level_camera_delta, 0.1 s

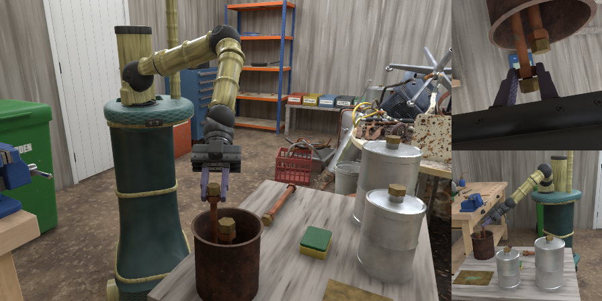R -25 289 581, -5 53 -85, 100 0 -6, 29. Camera 500, 0 31 95, 100 0 0

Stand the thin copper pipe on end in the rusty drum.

R501516501500500500471
